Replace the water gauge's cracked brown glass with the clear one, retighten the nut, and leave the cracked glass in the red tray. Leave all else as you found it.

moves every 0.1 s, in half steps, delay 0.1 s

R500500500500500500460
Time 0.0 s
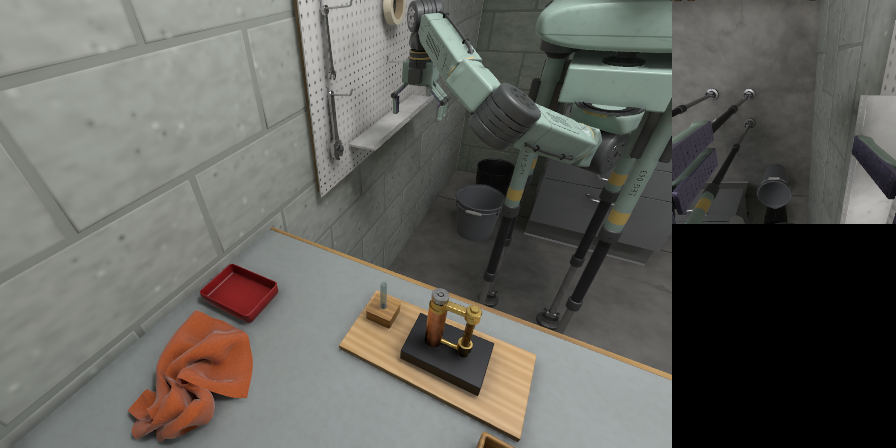C538 R551591491500600500415500553120e575564411

R499500483500510500460
R495500455500526500460e512510467
R489500422500546500460e533506438
R486498393500562500460e553496419
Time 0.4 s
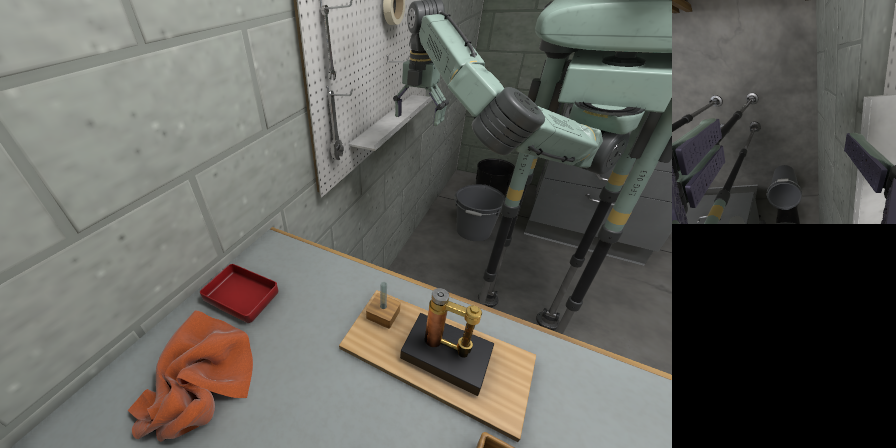C538 R550591485500600500422500563106e576565408

R487498378500572500460e567494411
R487498375500576500460e572492417
R484500374499576498460e574494426
R484498374499576498460e569502435
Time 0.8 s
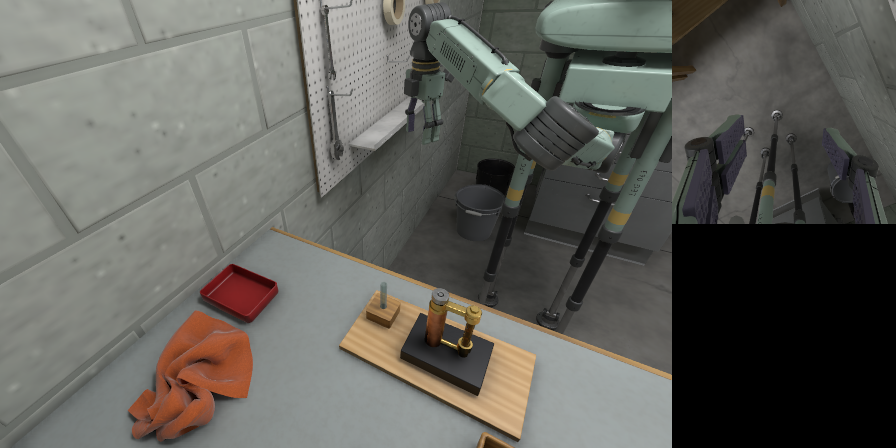C538 R547591460500600501462499593070e588565390

R485500372498576501500e568506441
R486500373498576501500e570498450
R485500372498578501500e569494458
R485498372499578498500e561498464
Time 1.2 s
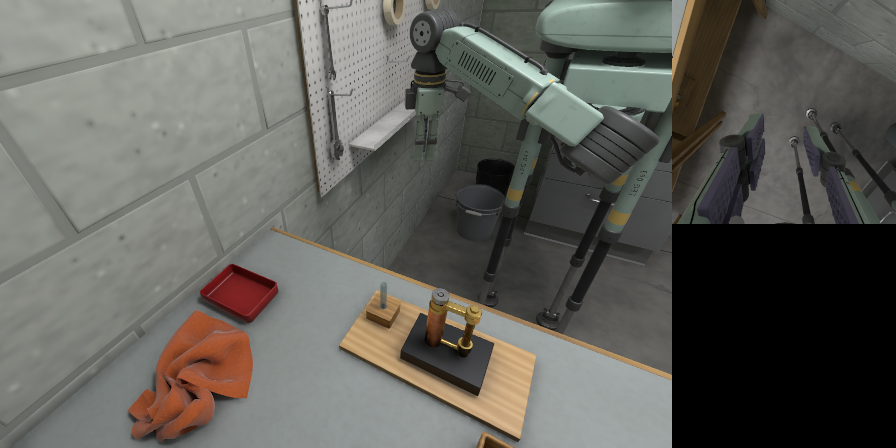C538 R544591434500600501515499599035e603565378

R484498374498578501500e554498472
R485498372498578501500e547502475
R485498376498576501500e540496483
R485500372497578500500e530500486
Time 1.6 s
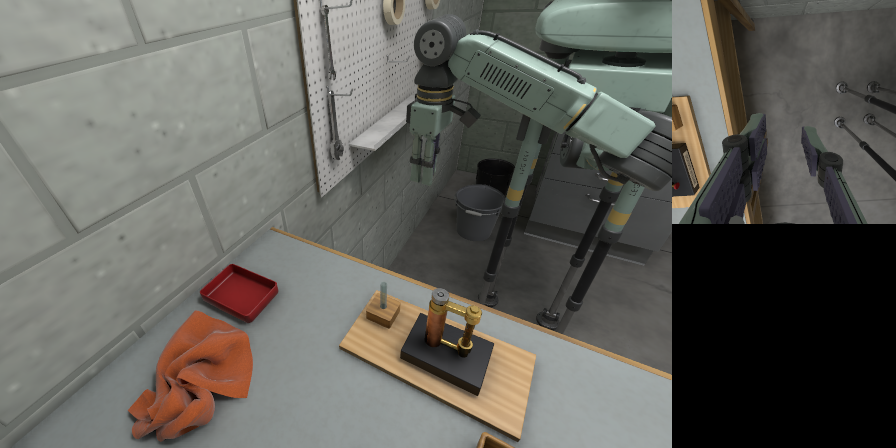C538 R541590408500600501564499577035e614565371

R485500372497578500500e525496493
R483500373498578501500e512504493
R483498370498578501500e503510495
R484500374498576501500e498498501
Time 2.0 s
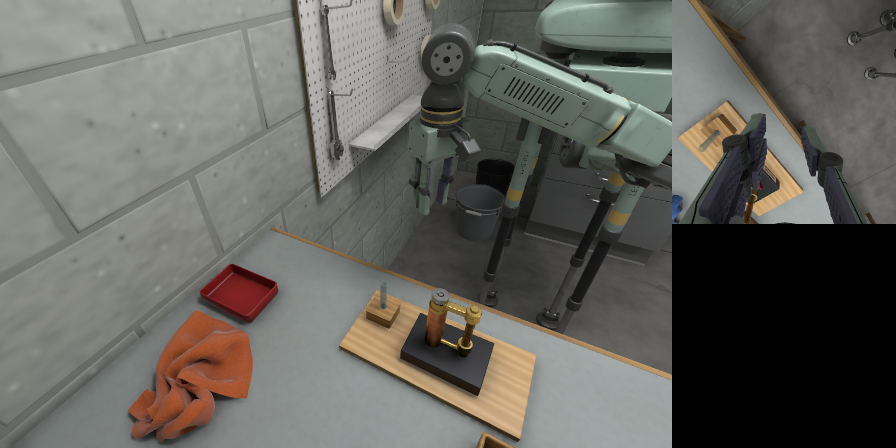C538 R538590382500600501595500533035e619566369

R483500376498576501500e491494507
R483498373498578501500e476498512
R482500378498576501500e458504515
R482500378498574501500e447502524
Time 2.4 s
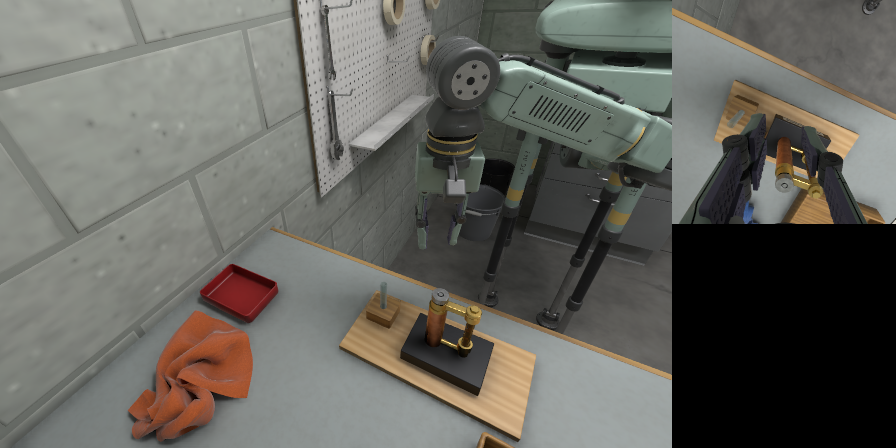C538 R535590356500600501598500480035e617566370

R484500400496562501500
R487500423496550501500
R489500455496532501500
R493500482
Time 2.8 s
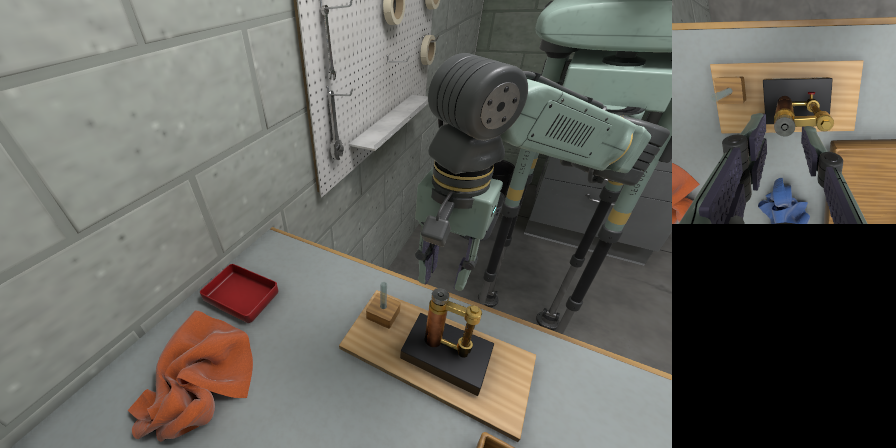C538 R533590336500600501582500443035e605566376

hold
hold
hold
hold
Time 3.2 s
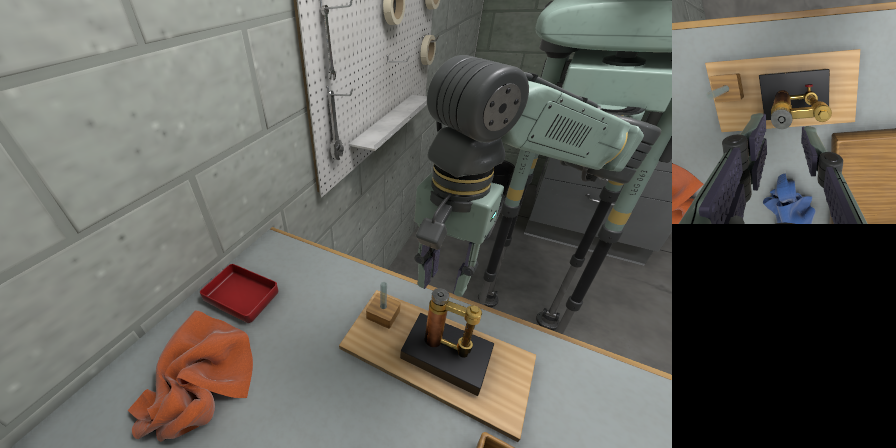C538 R532590335500600500580500440035e603566377

hold
R498500501
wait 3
R501506504500516500500
R502514506503528500500
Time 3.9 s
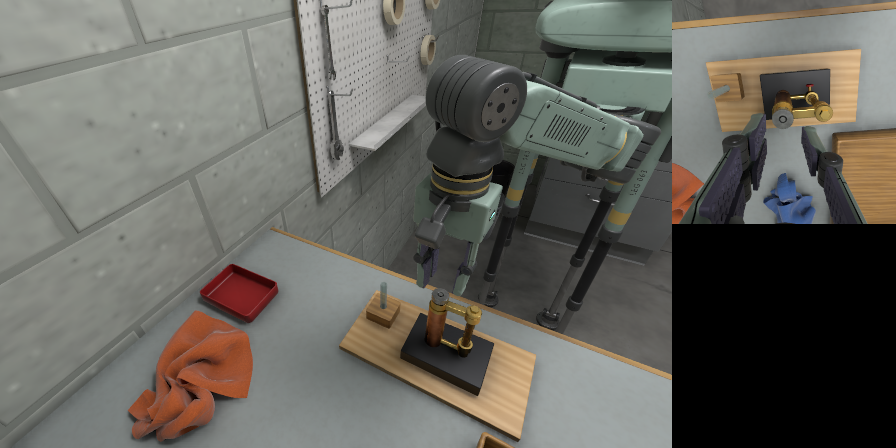C538 R532590335500600500580500440035e603566377

R502526506503526500500
R501534504500516500500
R500536503
R501532502
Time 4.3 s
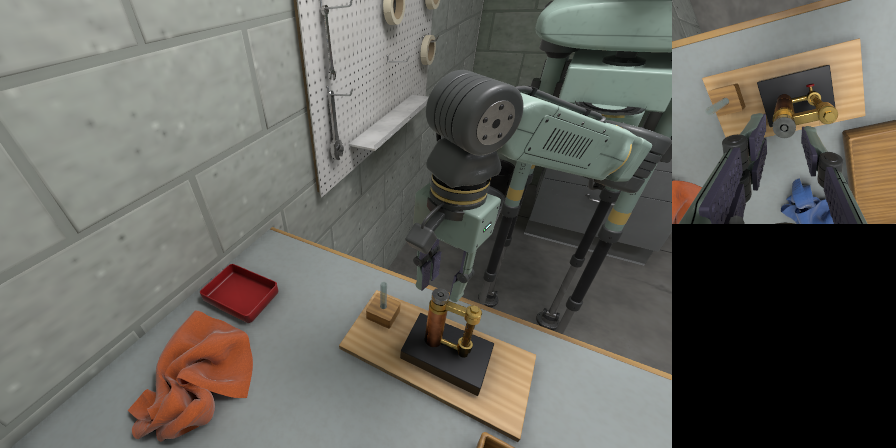C538 R532595337500600500570500428035e607569373

R500522500
hold
hold
hold
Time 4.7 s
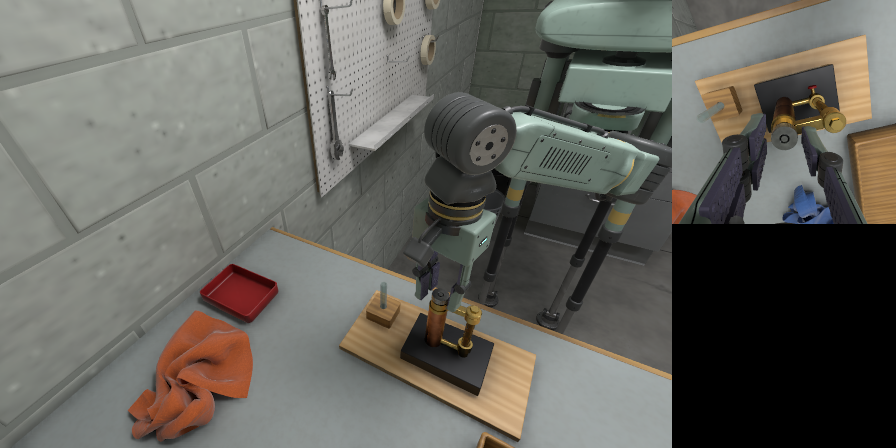C538 R532599337500600500569500428035e609572371

hold
hold
R502500499
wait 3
R500500500500500500466
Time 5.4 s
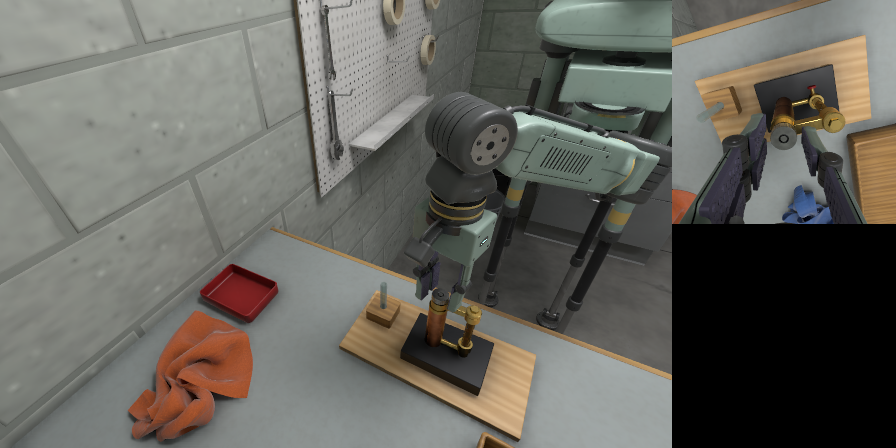C538 R533599337500600500569500428035e609572371

hold
hold
hold
hold
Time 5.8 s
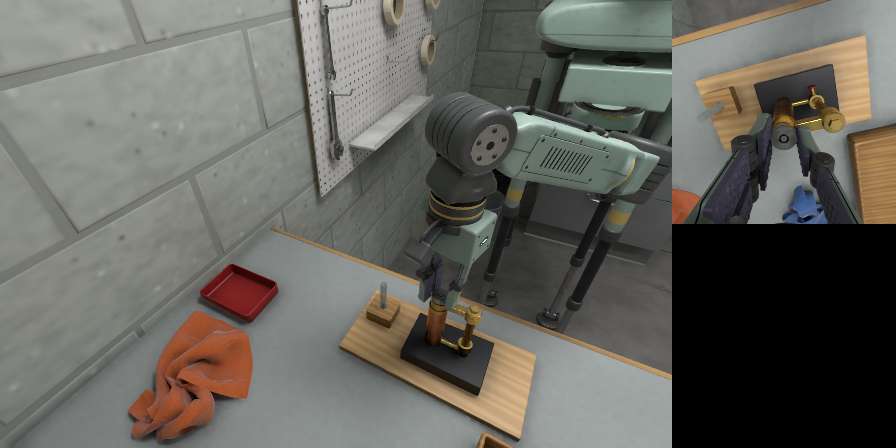C538 R533599337500600500569500428024e609572371

hold
hold
hold
hold
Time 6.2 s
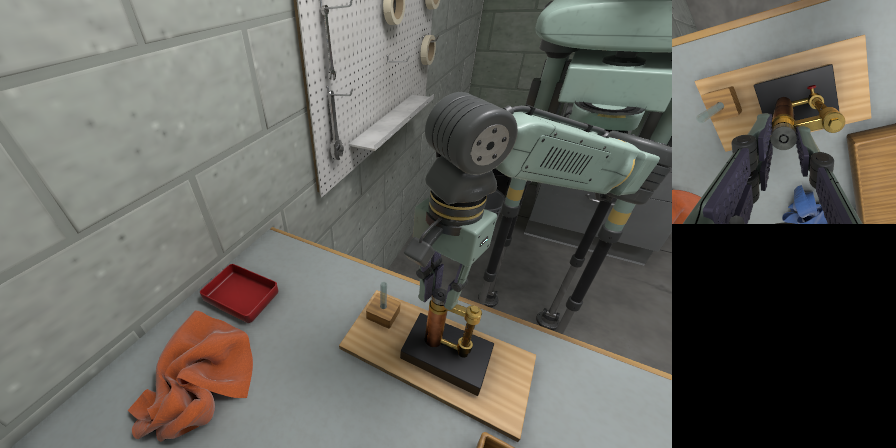C538 R533599337500600500569500428023e609572371

hold
R500498500500452500500e502492503
R500498500500406500500
R500498500500380500500
R500498500500378500500e501496502
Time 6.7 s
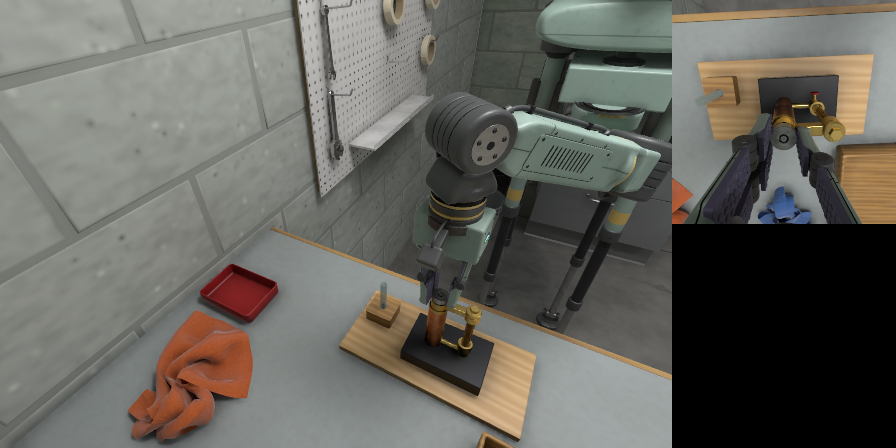C538 R533599337500600500582500443023e609571371

R500498500500376500500
R500498500500380500500
R500498500500380500500e501494502
R500498500500378500500
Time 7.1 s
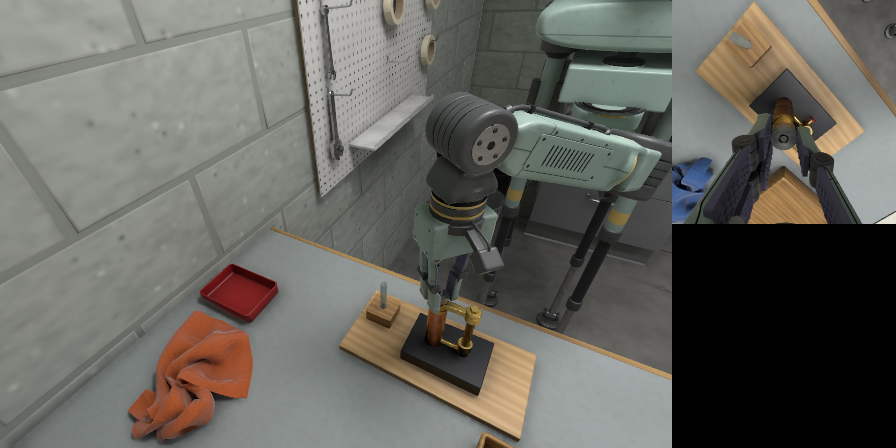C538 R533599337500600500594500535023e609571371

R500498500500378500500
R499498498500380500500e500494503
R499498498500376500500
R499498498500376500500
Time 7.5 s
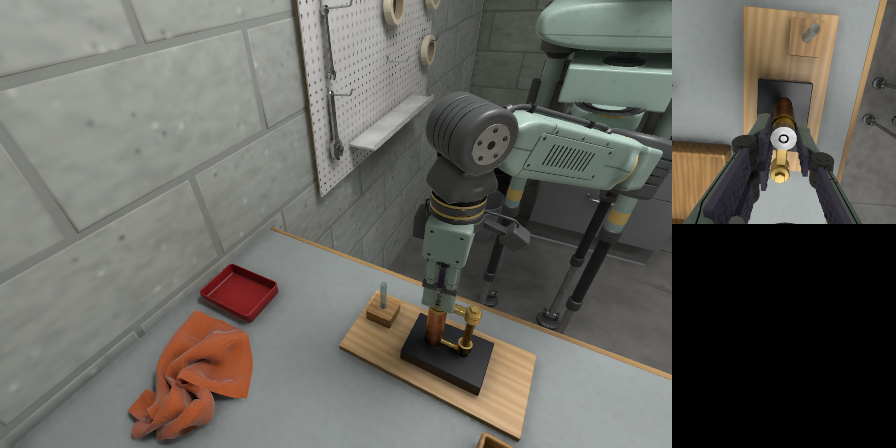C538 R533599337500600500535500593023e610570372

R499498498500380500500e500494503
R499498498500380500500
R499498498500378500500
R499498498500378500500e500494503
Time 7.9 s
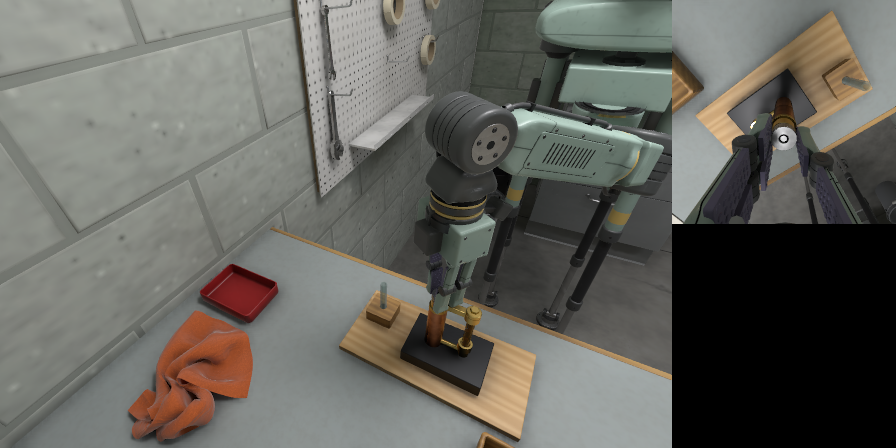C538 R533599337500600500452500588023e610569372

R500498497500378500500
R502498499500378500500
R502498499500376500500e502492503
R502498499500378500500
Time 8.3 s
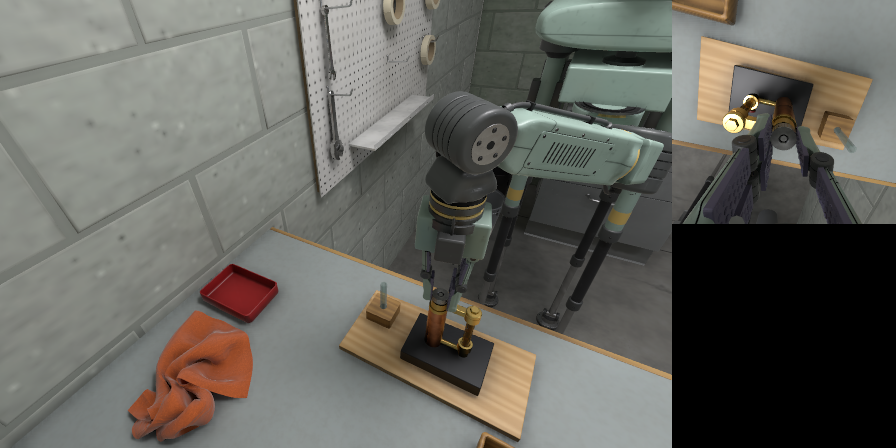C538 R533599337500600500405500532023e610569372

R502498499500376500500
R502498499500378500500e500492500
R502498499500378500500
R502498499499378498500
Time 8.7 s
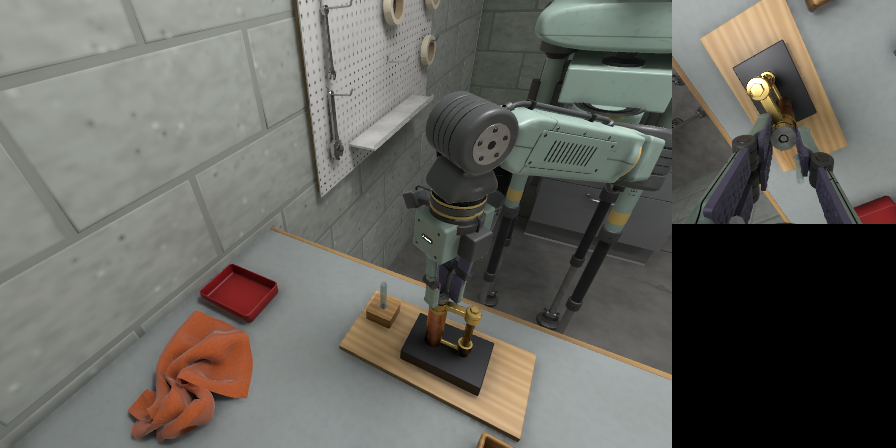C538 R532599337500600500420500440023e610567372

R502498499502380499500e498490504
R500498500500388500500
R500498500500424500500
hold
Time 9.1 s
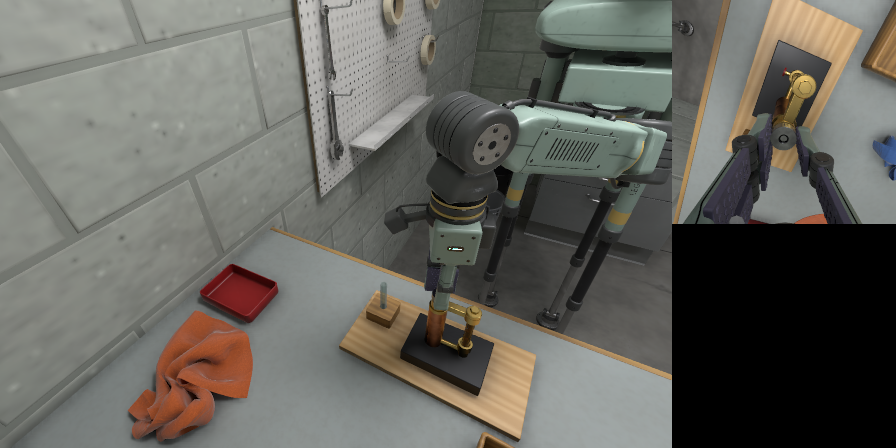C538 R533599337500600500492500400023e611566373

hold
hold
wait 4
R500498500500504500510
R500498500500516500508
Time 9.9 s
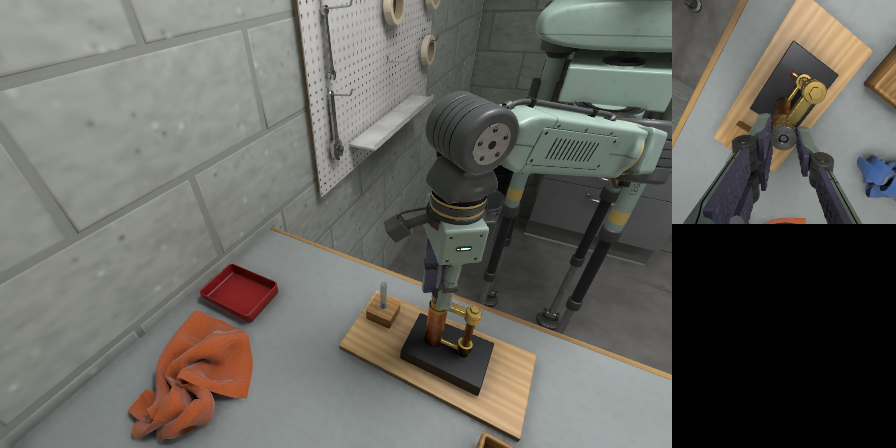C538 R533599337500600500505500400023e611566373

R500498500500556500500
R500500500500596500500e498502501
R501500502500618500500
R501500502499624498500
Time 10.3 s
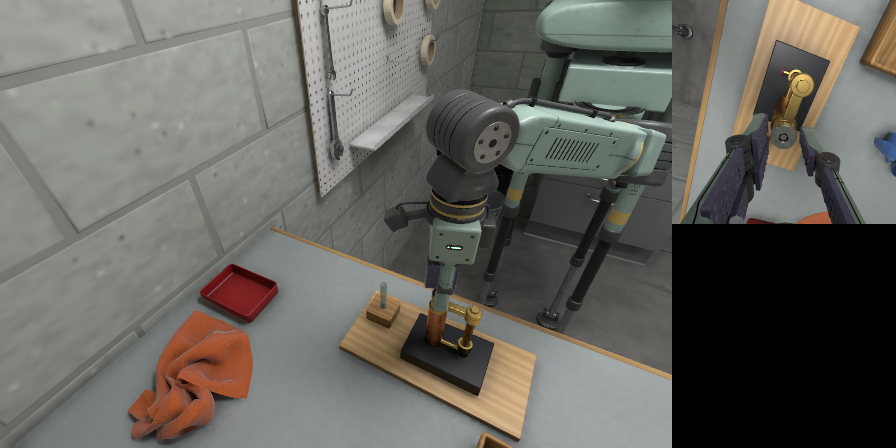C538 R532599337499600500469500405031e610566373

R500500500500624500500e499506498
R499502498500624500500
R502502499500624500500
R500502500500624500500e500504500
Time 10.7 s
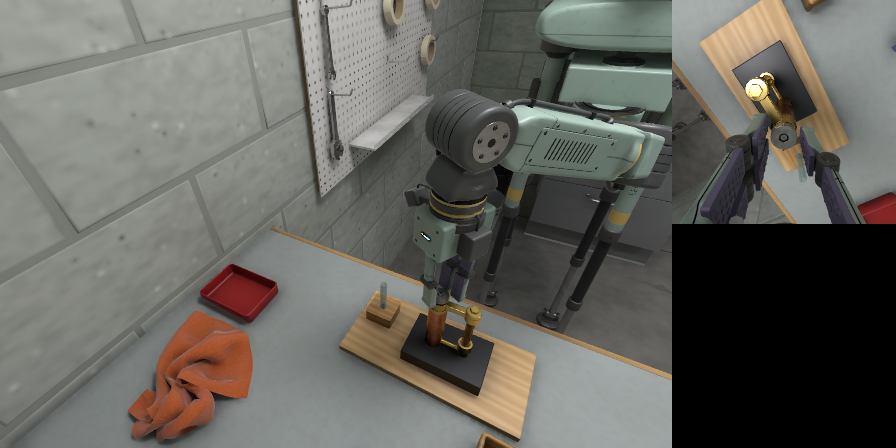C538 R533599337500600500407500462031e610567373

R500500500500624500500
R500498500500624500500
R498498501500626500500e497506500
R500500500500624500500
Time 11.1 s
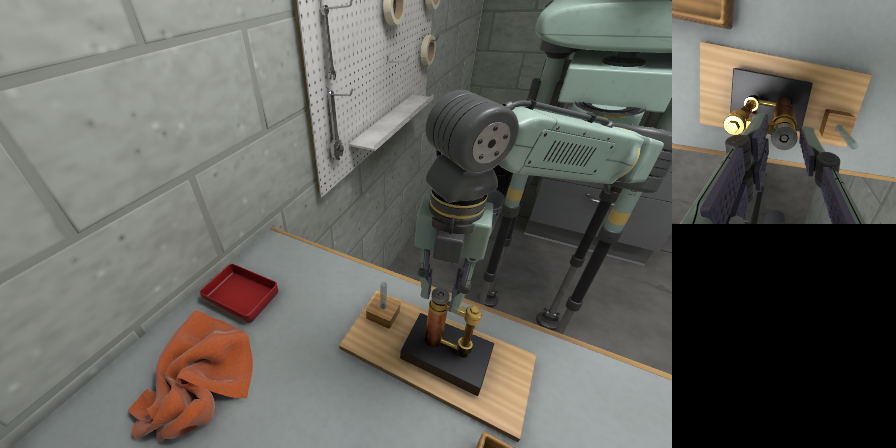C538 R533599337500600500412500547031e610569372

R500500500500626500500e500500500
R500502500500624500500
R500500500500624500500
R500500500500624500500e500502500
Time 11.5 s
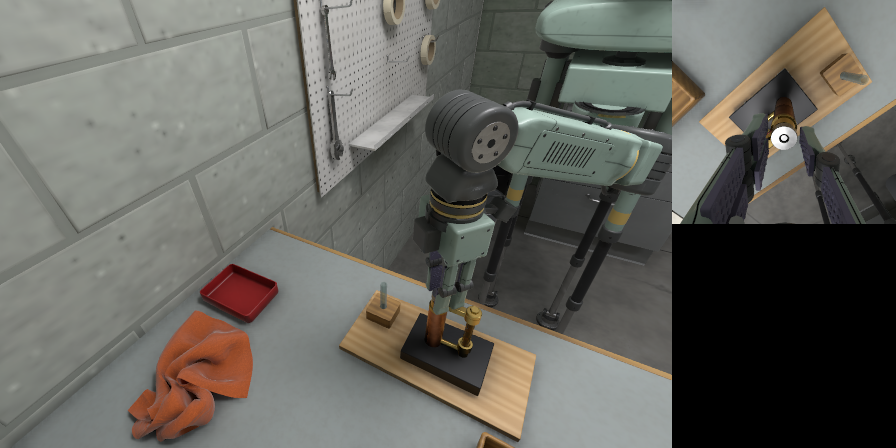C538 R533599337500600500479500598031e609569372

R500500500500624500500
R500500500500626500500
R500500500500622500500e500502500
R500500500500624500500
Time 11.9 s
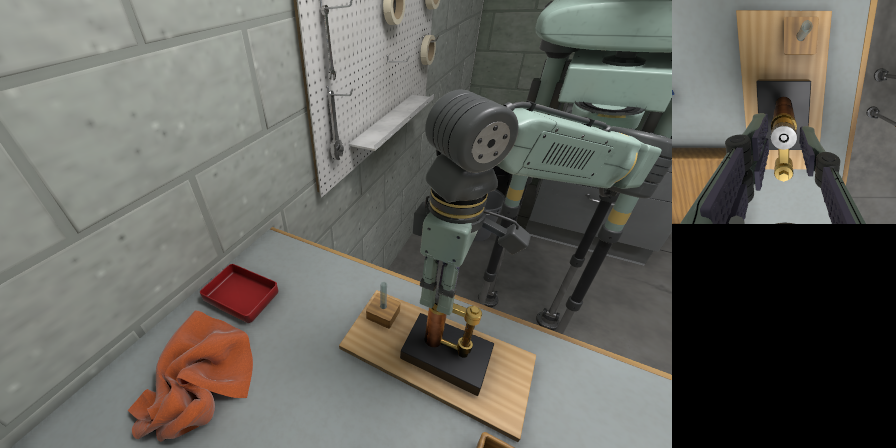C538 R533599337500600500561500579031e609570372

R500498500500624500500
R500500500500622500500e500502500
R500500500500622500500
R500500500500626500500
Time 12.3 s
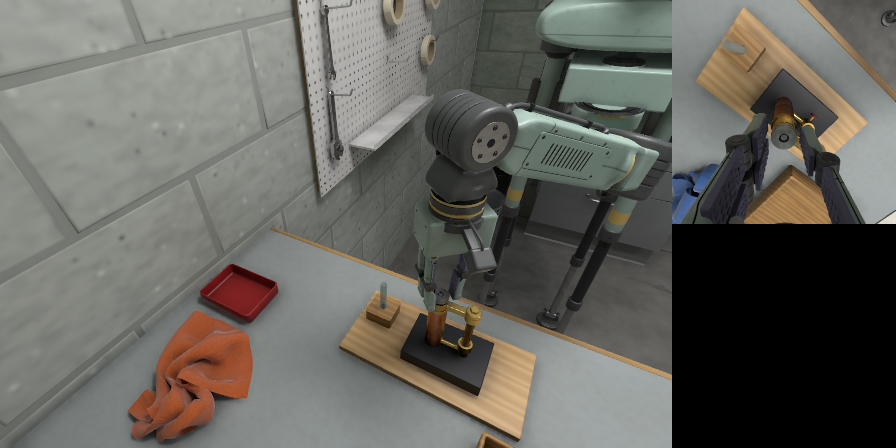C538 R533599337500600500599500515031e609571372

R498500501501624502500e502500499
R500502500500616500500
R500500500500576500500
R500500500500532500500
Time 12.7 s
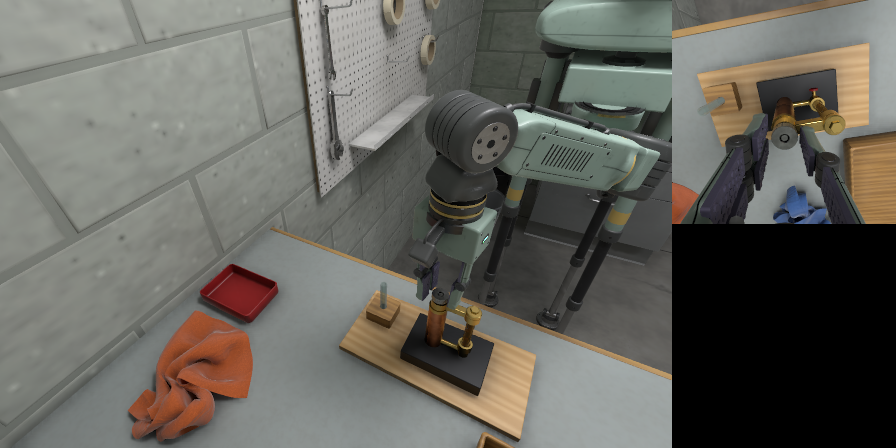C538 R533599337500600500568500427031e609571372

hold
hold
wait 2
R500502500
hold
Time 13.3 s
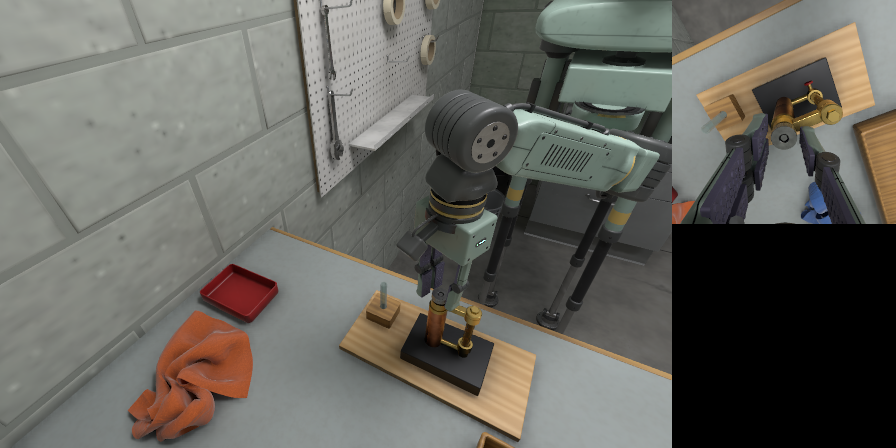C538 R533599337500600500557500418031e609571372

hold
hold
R500500500500500500487
hold
hold
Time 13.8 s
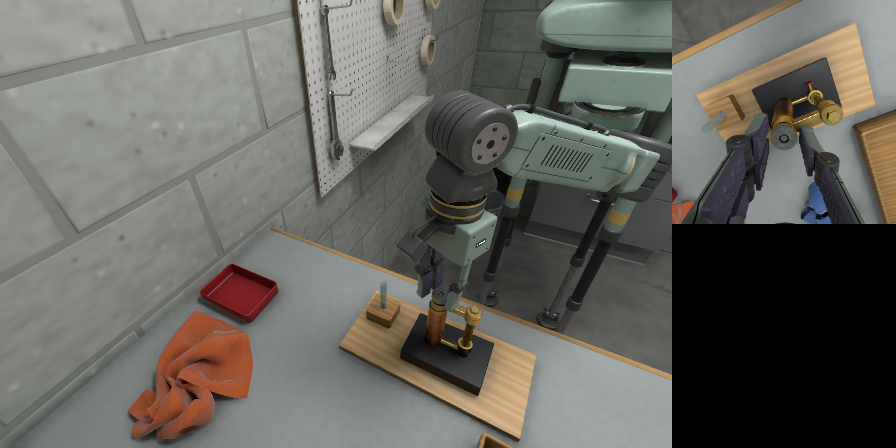C538 R533599337500600500557500418028e609571371

hold
hold
hold
R500500500500474500500
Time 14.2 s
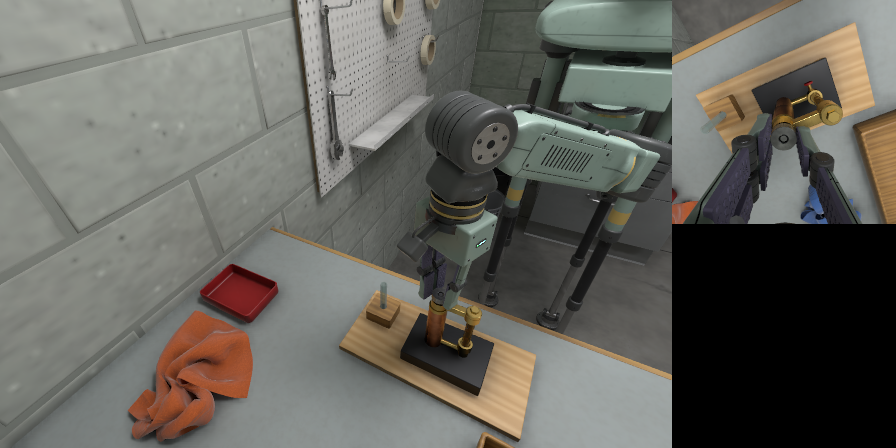C538 R533599337500600500557500418023e609571371

R500500500500426500500
R500500500500390500500e501496502
R500500500500378500500
R500500500500378500500
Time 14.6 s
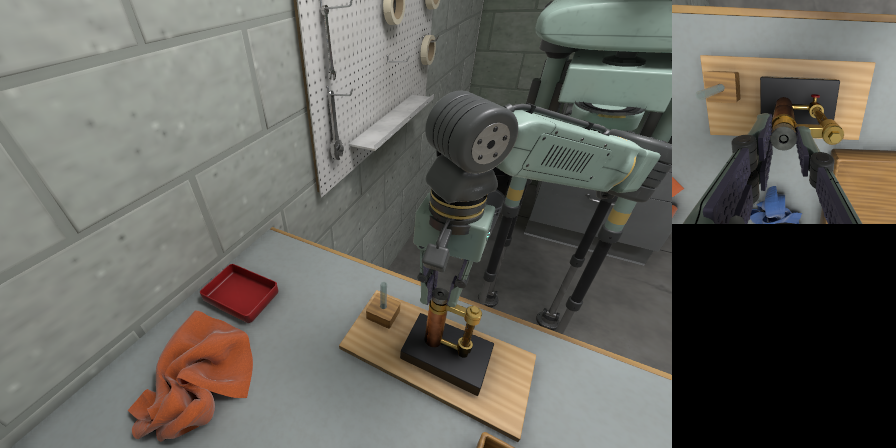C538 R533599337500600500591500459023e609571371

R500500500500376500500e503494500
R500500500500376500500
R500500500500374500500
R499500498500376500500e500496503
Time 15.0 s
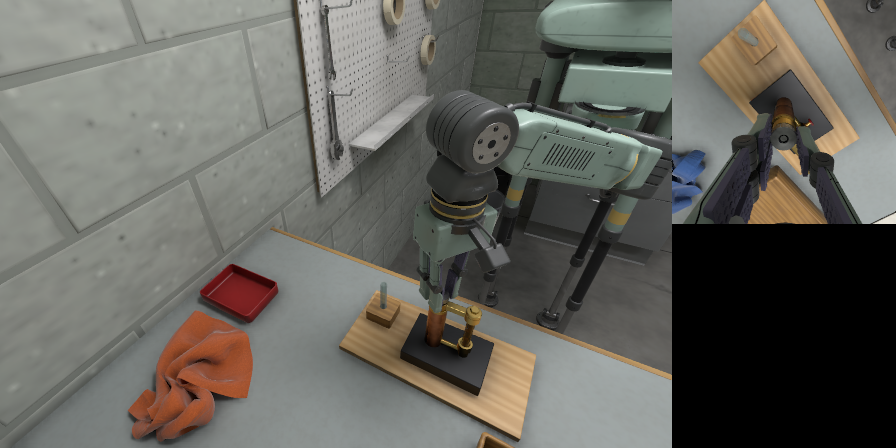C538 R533599337500600500589500545023e609570372

R499500498500378500500
R500500500500376500500
R500500500500376500500e503492500
R500500500500374500500
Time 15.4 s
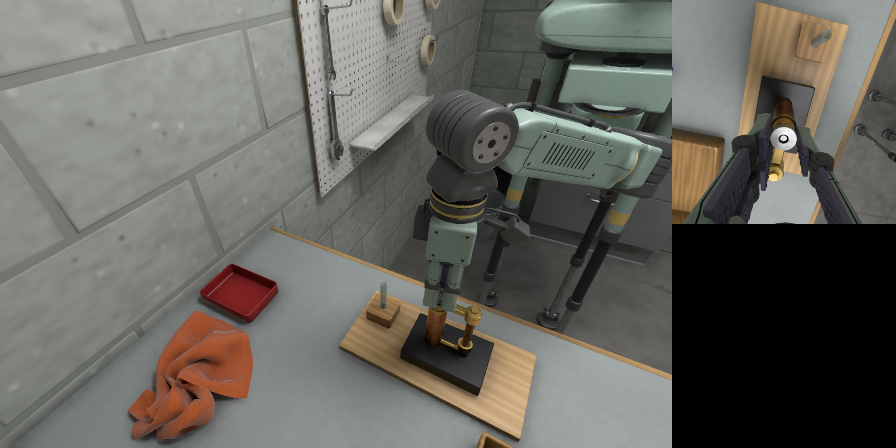C538 R533599337500600500522500598023e610570372

R500500500500376500500
R500500500502376499500
R500500500502378499500e498494504
R502500499500374500500
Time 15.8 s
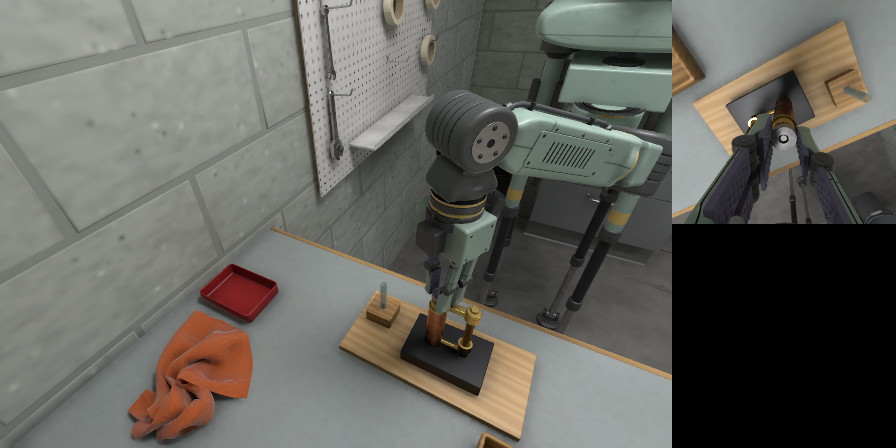C538 R533599337500600500439500579023e610569372

R502500499500376500500
R502500499500374500500e501494502
R500500500500374500500
R500500500500376500500
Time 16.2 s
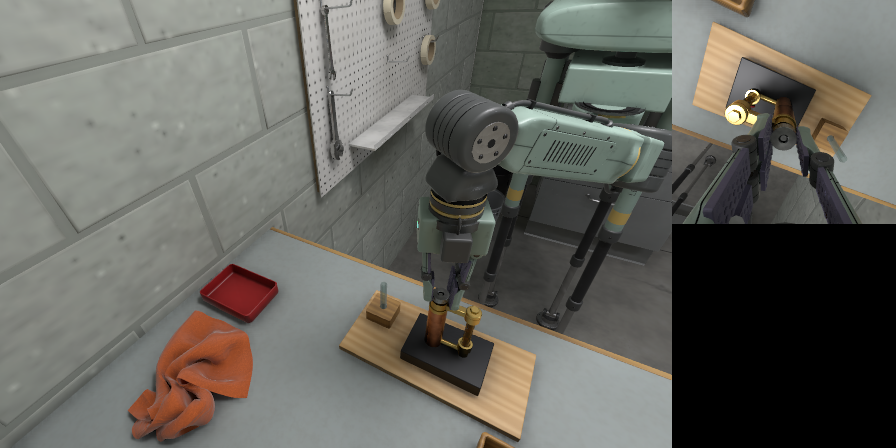C538 R533599337500600500400500504023e610568372

R500500500500376500500e501494502
R500500500500374500500
R500500500500374500500
R500500500500374500500e500490503
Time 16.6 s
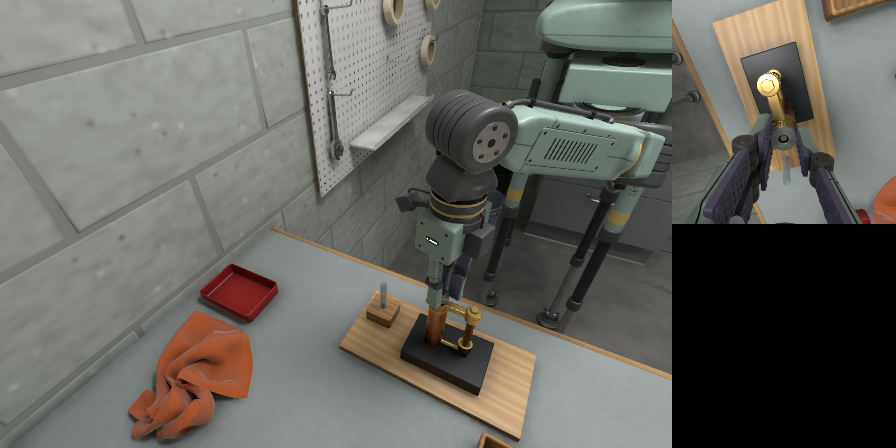C538 R533599337500600500433500426023e610567373

R500500500500374500500
R500500500500402500500
R500500500500450500500
R500500500500484500500
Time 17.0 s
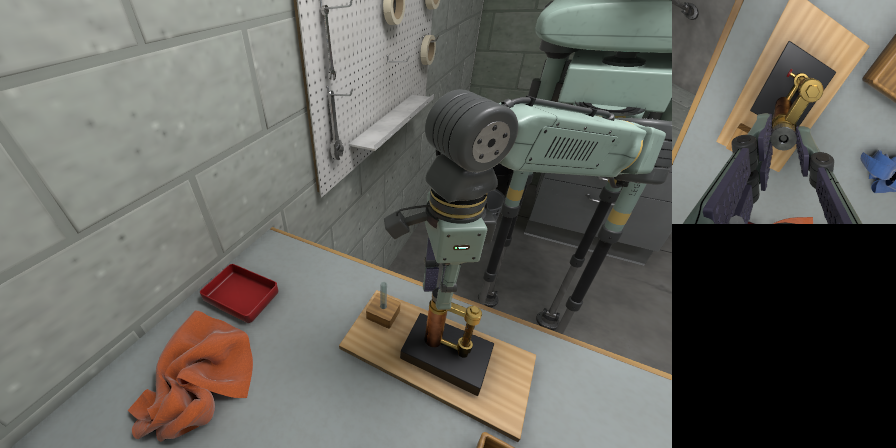C538 R533599337500600500503500400023e610566373

hold
hold
R500500500500506500510
R500500500500516500508
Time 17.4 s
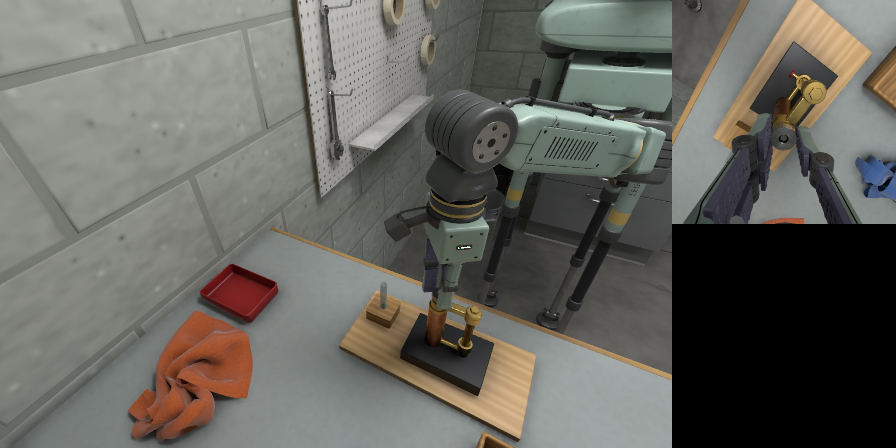C538 R533599337500600500505500400023e610566373

R500500500500556500500
R500500500500596500500e500500500
R500500500500618500500
R500500500500624500500
